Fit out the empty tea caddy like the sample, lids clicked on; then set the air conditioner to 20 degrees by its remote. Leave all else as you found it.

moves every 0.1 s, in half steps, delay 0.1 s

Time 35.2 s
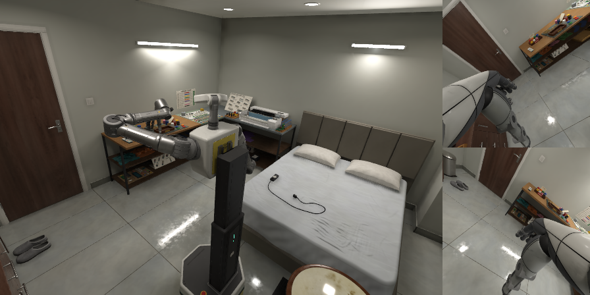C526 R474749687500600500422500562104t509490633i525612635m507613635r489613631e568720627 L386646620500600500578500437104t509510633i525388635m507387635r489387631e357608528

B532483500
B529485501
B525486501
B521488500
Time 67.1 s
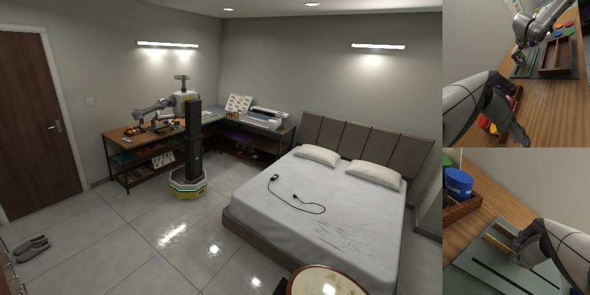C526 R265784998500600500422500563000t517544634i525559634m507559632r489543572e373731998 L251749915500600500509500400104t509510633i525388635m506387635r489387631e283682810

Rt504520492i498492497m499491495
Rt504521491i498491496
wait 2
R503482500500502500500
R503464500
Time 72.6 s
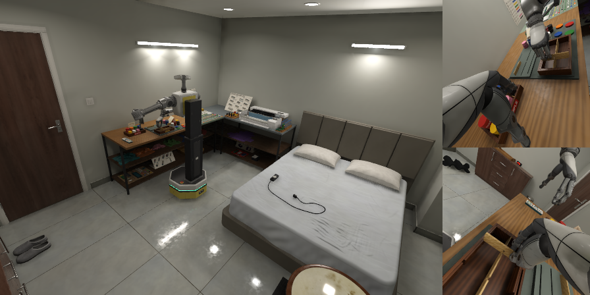C526 R297774968503600497440500420000t518544633i525560634m506559632r489543572e384713999 L251749915500600500509500400104t509510633i525388635m506387635r489387631e283681809

R502506499
R502506499
R503504500
hold
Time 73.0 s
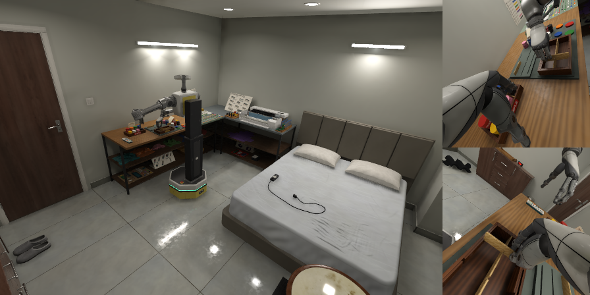C526 R296776968503600498441500419000t518544634i525560634m506559632r489543572e384713999 L251749915500600500509500400104t509510633i525388635m506387635r489387631e283681809

hold
hold
R503498500501500502500
R503500500
R503502500
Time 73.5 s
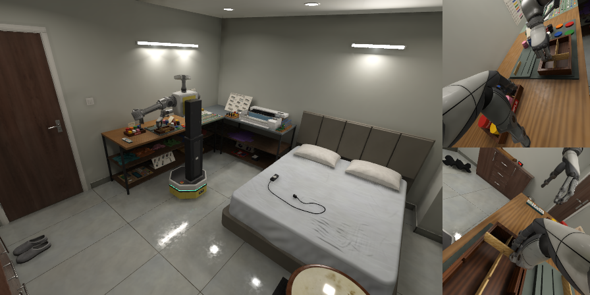C526 R296776968502600498441500419000t518544634i525560634m506559632r489543572e384713999 L251749915500600500509500400104t509510633i525388635m506387635r489387631e283681809

R503506500
R503510500
R503512500
R503510500
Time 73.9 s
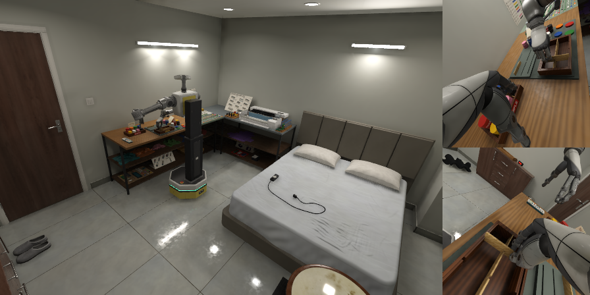C526 R296778968502600499441500419000t518544634i525560634m506559632r489543572e384714999 L251749915500600500509500400104t509510633i525388635m506387635r489387631e283681809

R503510500
R503510500
R502510499
R502510499
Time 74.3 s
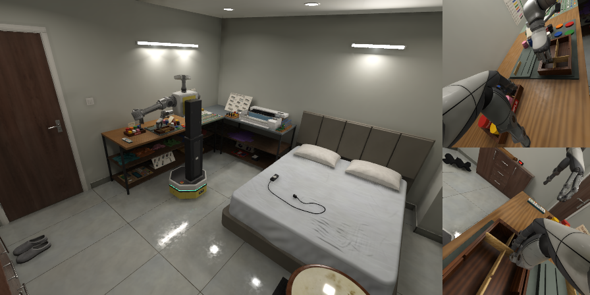C526 R296780968502600499441500419000t518544634i525560634m506559632r489543572e384715999 L251749915500600500509500400104t509510633i525388635m506387635r489387631e283681809

R503510500
R503510500499500498500
R503510500
R503508500499500498500
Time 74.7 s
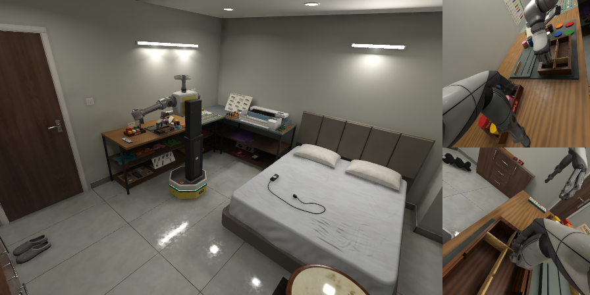C526 R296782968503600498441500419000t518544633i525560634m506559632r489543572e384716999 L251749915500600500509500400104t509510633i525388635m506387635r489387631e283681809

hold
hold
R503506500t502513495i499494498m500496499
Rt500502500i500499500m500499500
Rt500499500i500501500m500501500
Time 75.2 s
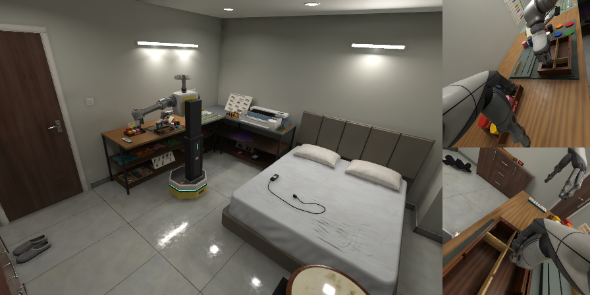C526 R296782968503600498441500419000t518544634i525560634m506559632r489543572e384716999 L251749915500600500509500400104t509510633i525388635m506387635r489387631e283682810

hold
R503500500i500501500m500501500
Rt500500499i500501500m500501500
Rt500497499i500504500m500504500
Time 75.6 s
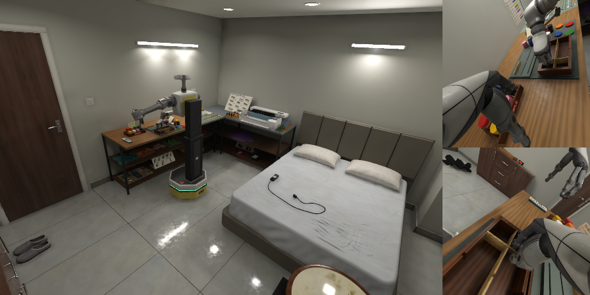C526 R296783968503600498441500419002t517542634i525561634m506560632r489543572e384716999 L251749915500600500509500400104t509510633i525388635m506387635r489387631e283681809

Rt499496500i500504500m500504500
Ri500502500m500502500
R503484500t499496501i500502501m500503502
R503460500t499496500
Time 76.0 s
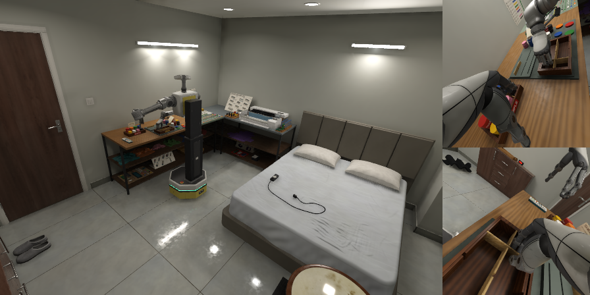C526 R296783968503600498441500419010t517538634i525565634m506564632r489543572e384716999 L251749915500600500509500400104t509510633i525388635m506387635r489387631e283681809

R496446505500506500500t499497500m501502502
R490448513500516500500t500498500
R477460525500530500500i501501500m501501501
R464478535500544500500m500501501
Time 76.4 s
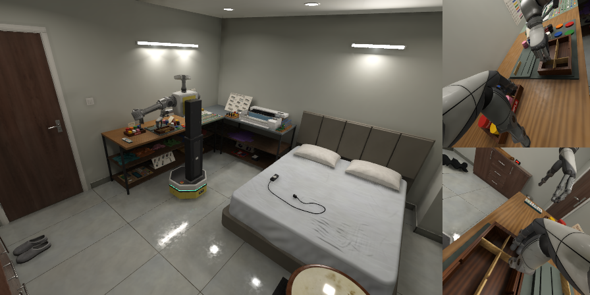C526 R294773970503600498435500424015t516535634i525566635m507566634r489543572e384713999 L251749915500600500509500400104t509510633i525388635m506387635r489387631e283681809

R455492540503554500500
R455498543503558500500
R453498544504558502500
R453498544504558502500
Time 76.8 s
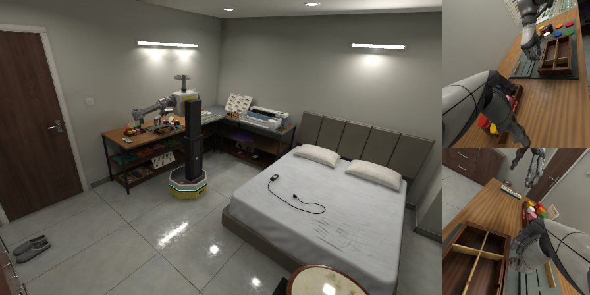C526 R285771979503600497411501454016t516535634i526567635m507567635r489543572e385719999 L251749915500600500509500400104t509510633i525388635m506387635r489387631e283681809

R451498545502560503500
R453500547502560503500
R453500547504560502500
R453498544506560501500e462514451
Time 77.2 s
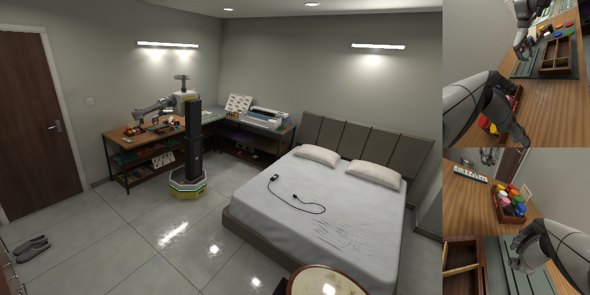C526 R275771987502600497401501489016t516535634i526567635m507567635r489543572e383724999 L251749915500600500509500400104t509510633i525388635m506387635r489387631e283681809

R453498544504560502500e455506451
R451498545504560502500
R453498544504558502500
R455498540506556501500
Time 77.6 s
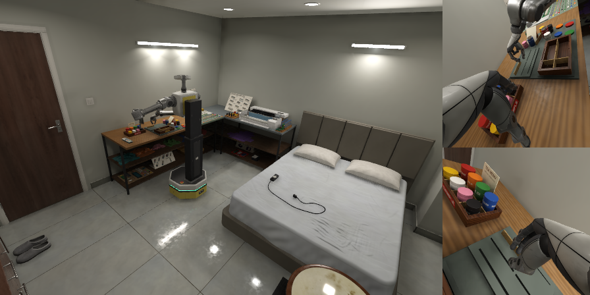C526 R263771998501600498407501536016t516535634i526567635m507567635r489543572e372726999 L251749915500600500509500400104t509510633i525388635m506387635r489387631e283681809

R463500534506546501500
R475504524504532502500
R488506514503518500500
R496504505501508502500
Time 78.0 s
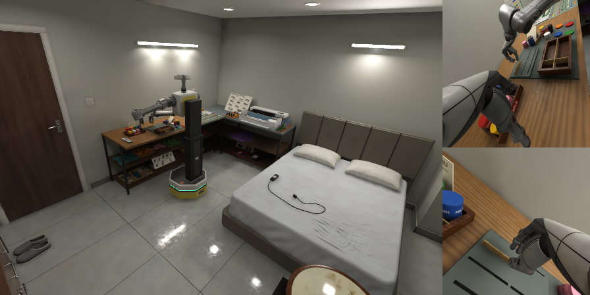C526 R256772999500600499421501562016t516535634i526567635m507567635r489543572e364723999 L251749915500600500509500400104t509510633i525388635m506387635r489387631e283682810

hold
R504498499
hold
hold
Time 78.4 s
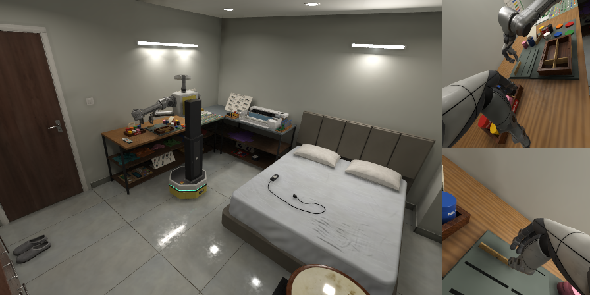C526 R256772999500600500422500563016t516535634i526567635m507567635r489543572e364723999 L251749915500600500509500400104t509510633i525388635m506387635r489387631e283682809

R506520498
R509542498502502499500
R509554498
R504548499
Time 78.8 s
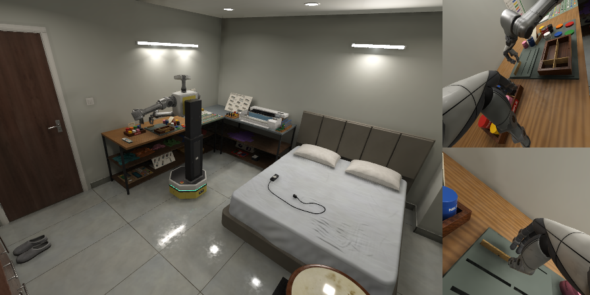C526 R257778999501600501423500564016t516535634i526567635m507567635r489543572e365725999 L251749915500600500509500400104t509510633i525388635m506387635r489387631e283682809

R504530499
hold
hold
hold
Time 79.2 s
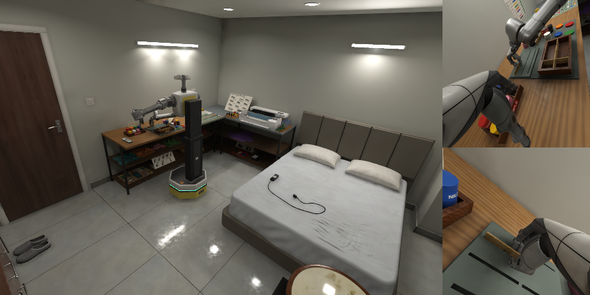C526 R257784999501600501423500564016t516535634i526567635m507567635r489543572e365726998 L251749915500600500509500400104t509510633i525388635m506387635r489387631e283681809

R503498500
Rt501506500i500496500m500495500
Rt502510499i499494499m499492497
Rt502511499i499493499m499491496
Rt502509499i498493498m499491496
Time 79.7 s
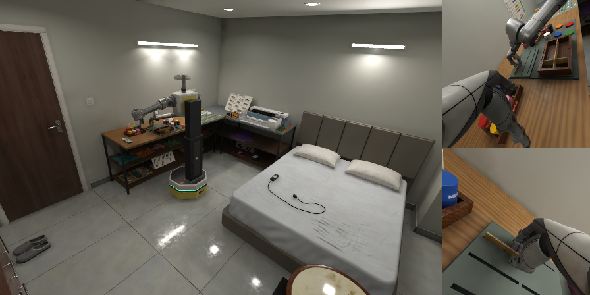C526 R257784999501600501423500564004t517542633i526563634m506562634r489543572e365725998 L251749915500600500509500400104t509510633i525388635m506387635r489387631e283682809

Rt501507499i499493498m500491496
Rt502511497i498491497m500491495
Rt503515495i499491496
Rt504518493m500491495
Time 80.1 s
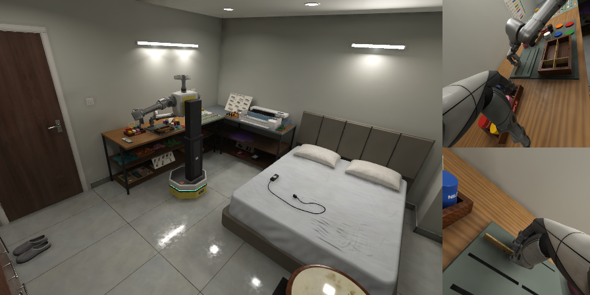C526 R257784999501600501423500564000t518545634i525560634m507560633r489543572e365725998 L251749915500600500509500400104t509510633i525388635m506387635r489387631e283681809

Rt504519492i499491496
Rt504520491i498491496
Rt504521490
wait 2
R502482499498498501500e496492511
R502464499
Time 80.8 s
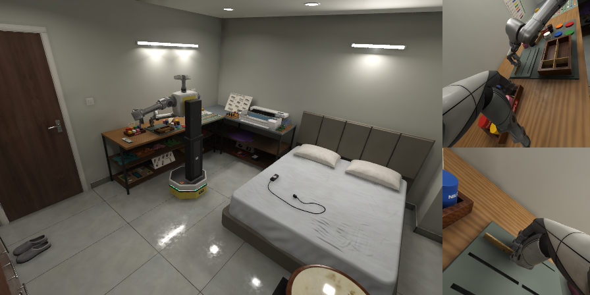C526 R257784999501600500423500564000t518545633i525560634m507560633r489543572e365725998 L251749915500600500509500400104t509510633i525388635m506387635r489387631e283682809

R504452499498498501500
R509450495500494500500
R524458489502480499500
R539472482502466499500
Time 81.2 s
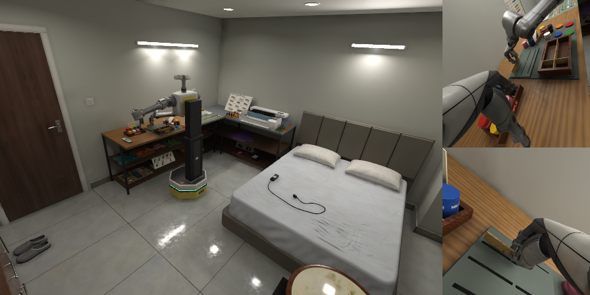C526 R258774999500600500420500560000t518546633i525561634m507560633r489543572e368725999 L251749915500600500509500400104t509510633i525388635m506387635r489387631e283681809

R555482476500452497500
R564484471502444496500e555502561
R567484469502440496500
R566484467502438496500
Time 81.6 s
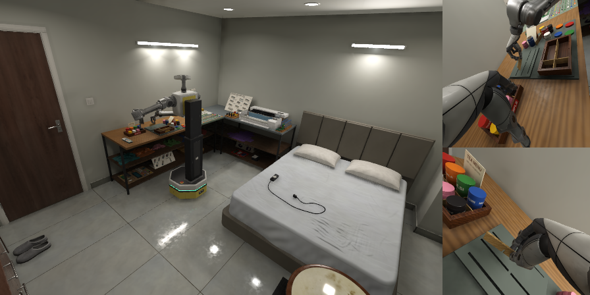C526 R269770998501600503404500530000t518546633i525561634m507560633r489543572e379727999 L251749915500600500509500400104t509510633i525388635m506387635r489387631e283681809

R566484467501438494500
R567486469501440494500
R567484469501440494500
R567484469501440494500
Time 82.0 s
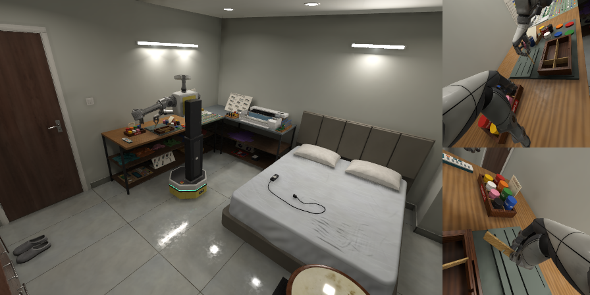C526 R282767991502600506401503487000t518546633i525561634m507560633r489543572e388723999 L251749915500600500509500400104t509510633i525388635m506387635r489387631e283681809

R565484470501440494500
R567486469501440494500
R566484467502440496500
R564486468500442497500
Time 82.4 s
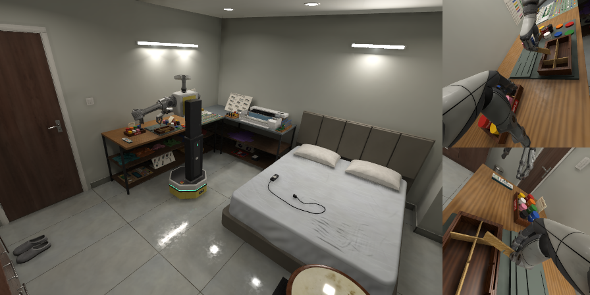C526 R295764985501600509416506447000t518546633i525561634m507560633r489543572e393714999 L251749915500600500509500400104t509510633i525388635m506387635r489387631e283681809

R553492474499450496500
R541502481499462496500
R524522489499478496500
R514536495499490498500
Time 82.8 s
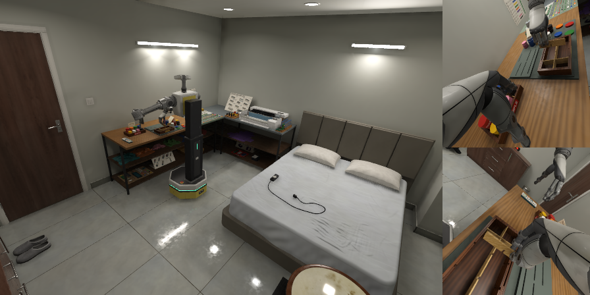C526 R305764980499599511437508423000t518546633i525561634m507560633r489543572e393709999 L251749915500600500509500400104t509510633i525388635m506387635r489387631e283681809

R506528498
hold
hold
hold
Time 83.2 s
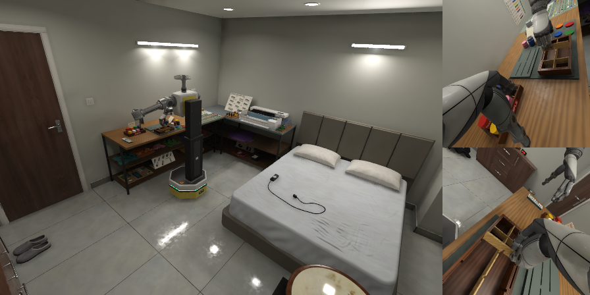C526 R305769979500599510439508421000t518546633i525561634m507560633r489543572e394711999 L251749915500600500509500400104t509510633i525388635m506387635r489387631e283681809

R506502501500498503500
R506504501499498506500
R507506500498498507500
R507506500496498508500
R506508501498498507500
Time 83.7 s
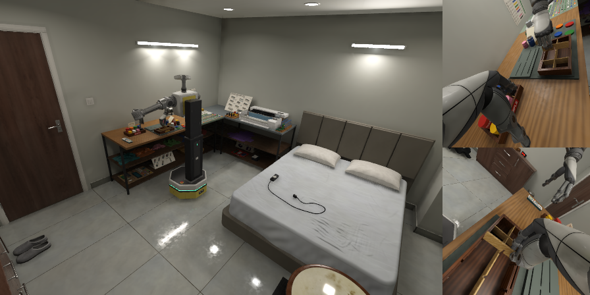C526 R306770979496600509440505420000t518546633i525561634m507560633r489543572e397712999 L251749915500600500509500400104t509510633i525388635m506387635r489387631e283681809

R503508500
R503506500
R503502500500498500500
R503502500501500502500
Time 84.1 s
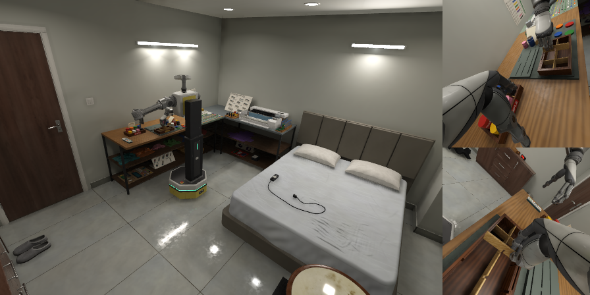C526 R306772979494599508440503420000t518546633i525561634m507560633r489543572e398713999 L251749915500600500509500400104t509510633i525388635m506387635r489387631e283681809

R502502499501504502500
R504502499499502498500
R506502501498500497500
R504504502496502495500
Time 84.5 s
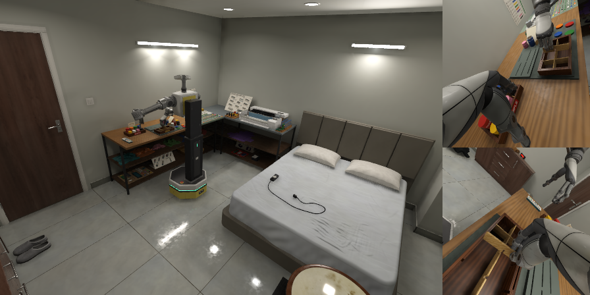C526 R306772979494599508440503420000t518546633i525561634m507560633r489543572e398713999 L251749915500600500509500400104t509510633i525388635m506387635r489387631e283681809

R502504503495502494500
R500502500496500495500
R500502497496496498500
R500500497496494498500
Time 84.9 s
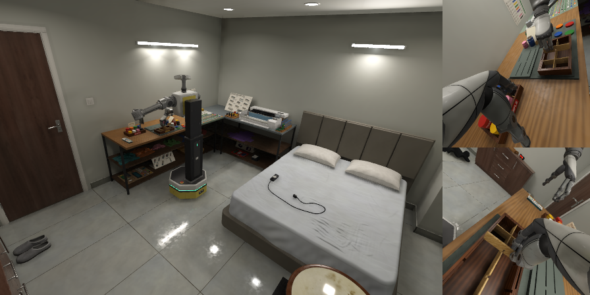C526 R306773979498600506440503420000t518546633i525561634m507560633r489543572e397713999 L251749915500600500509500400104t509510633i525388635m506387635r489387631e283681809

R500500497499494498500
R502500499499500498500
R504500502499504498500
R506500505499506498500
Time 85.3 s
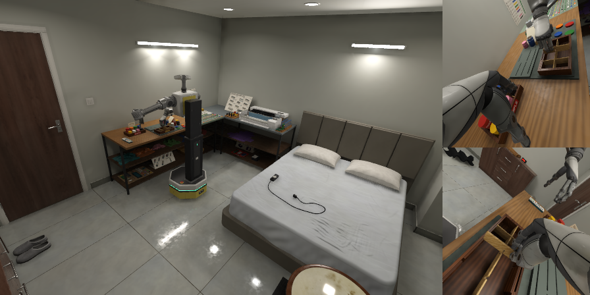C526 R306774979499600504441503419000t518546633i525561634m507560633r489543572e396712999 L251749915500600500509500400104t509510633i525388635m506387635r489387631e283681809

R505500504499506498500
R504502502500502500500
R502504499501498502500
R502506499501496502500
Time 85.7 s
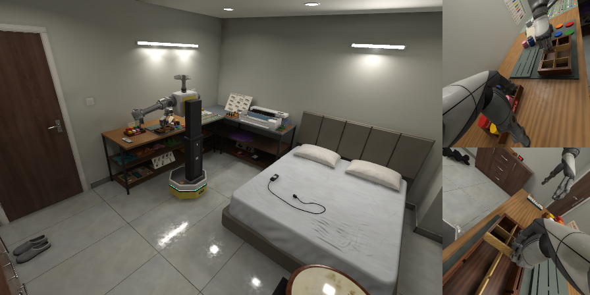C526 R306774980500600504439503420000t518546633i525561634m507560633r489543572e396712999 L251749915500600500509500400104t509510633i525388635m506387635r489387631e283681809

R502506499
R503504500
hold
hold
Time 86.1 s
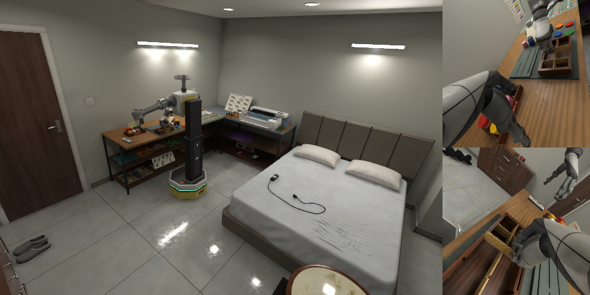C526 R306775980499600504441503420000t518546633i525561634m507560633r489543572e396713999 L251749915500600500509500400104t509510633i525388635m506387635r489387631e283681809

hold
hold
R503500500500500503500
R503504500
R503508500498498501500
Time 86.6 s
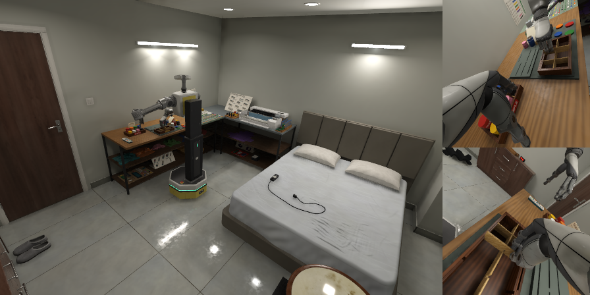C526 R306776980498600504441502420000t518546633i525561634m507560633r489543572e397713999 L251749915500600500509500400104t509510633i525388635m506387635r489387631e283681809

R502510499
R503510500
R503510500
R503510500
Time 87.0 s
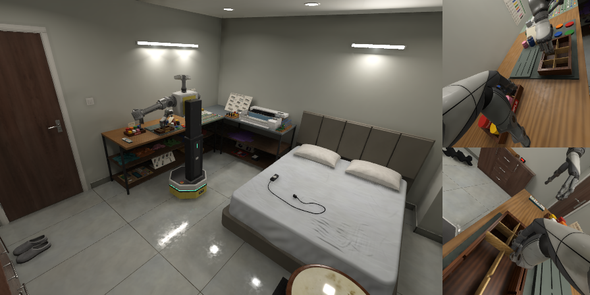C526 R306778980498600503441502419000t518546633i525561634m507560633r489543572e396714999 L251749915500600500509500400104t509510633i525388635m506387635r489387631e283681809

R503510500
R503510500
R503510500
R503510500
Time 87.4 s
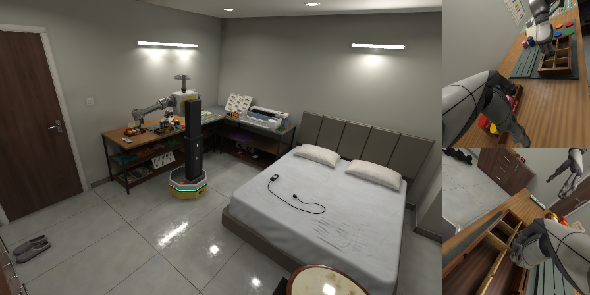C526 R306781980498600503441502419000t518546633i525561634m507560633r489543572e396715999 L251749915500600500509500400104t509510633i525388635m506387635r489387631e283681809

R503510500
R503510500499500498500
R503508500498500497500
R503498500500500500500
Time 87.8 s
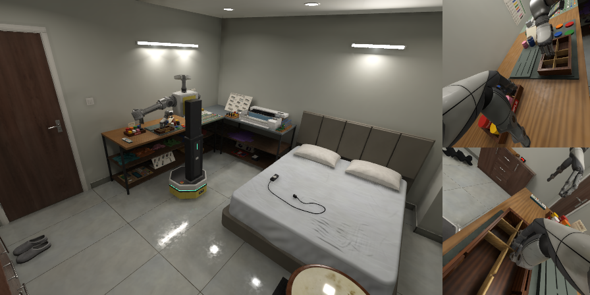C526 R306782980499600502441502419000t518546633i525561634m507560633r489543572e396715999 L251749915500600500509500400104t509510633i525388635m506387635r489387631e283681810

hold
R503500500501500502500
hold
hold
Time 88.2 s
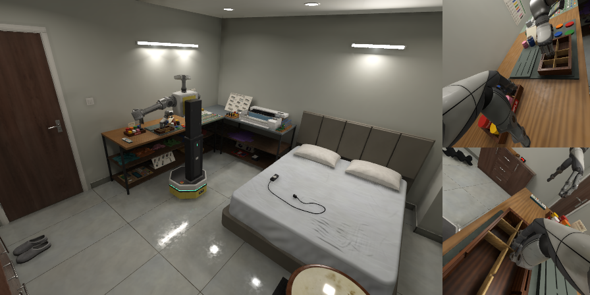C526 R306782980499600503441502419000t518546633i525561634m507560633r489543572e396715999 L251749915500600500509500400104t509510633i525388635m506387635r489387631e283681810

hold
R503498500t503516493i499492497m499493496
Rt501506498i499497499m500497499
Rt500499500i500501500m500501500
hold
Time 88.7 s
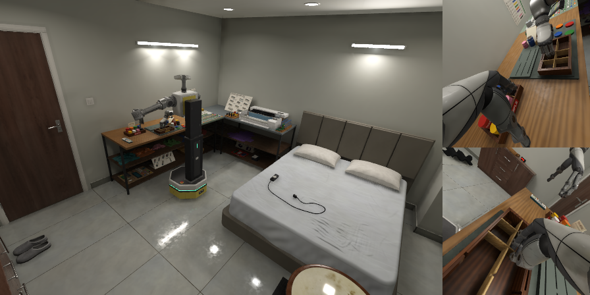C526 R306782980499600503441502419000t518545633i525561634m507560633r489543572e397715999 L251749915500600500509500400104t509510633i525388635m506387635r489387631e283681809

Ri500501500m500501500
R502498499t500500499i500501500m500501500
Rt500498500i500503500m500503500
Rt498491500i500508500m500508500
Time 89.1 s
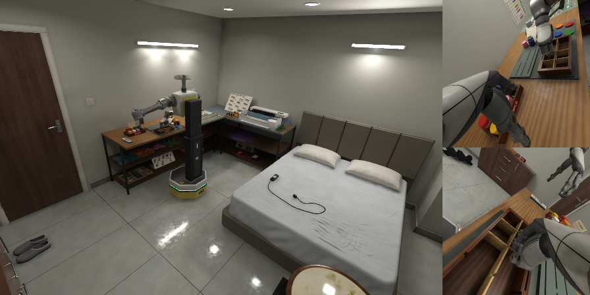C526 R306782979499600503441502419003t517543633i525563634m507562633r489543572e396715999 L251749915500600500509500400104t509510633i525388635m506387635r489387631e283681809

Rt497485501i500511501m500511502
R503498500t497484501i500513501m500513502
Rt498486500i500513501m500513501
R503492500t498488500i500513500m499512500
